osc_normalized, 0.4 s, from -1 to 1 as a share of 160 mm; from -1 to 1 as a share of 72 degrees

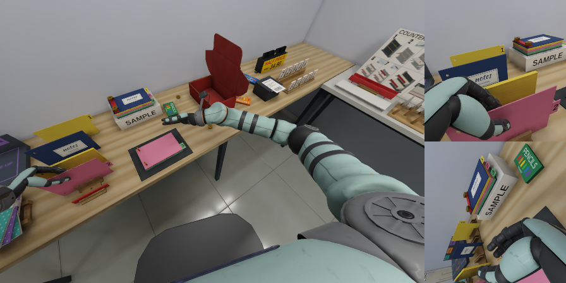R 530 42 148, -21 95 22, 63 30 -71, 24, tips 13 21 105, 18 58 105, 3 57 105. L 409 373 99, 19 -57 -80, -93 -36 3, 8, tips 13 -29 105, 17 -50 106, 3 -50 105. Base. Camera 139 -19 545, 54 -17 -82, -25 -97 4

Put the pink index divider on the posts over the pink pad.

[0.000, 0.000, 0.000, 0.000, 0.000, 0.000, 0.41, 0.000, 0.000, 0.000, 0.000, 0.000, 0.000, 0.000, 0.000, 0.000, 0.000, 0.000, 0.000, 0.000, 0.000, 0.000, 1.00, -0.003, -0.038, 0.001, 0.000, 0.036, 0.001, 0.000, 0.039, 0.001, 0.000, 0.000, 0.000]
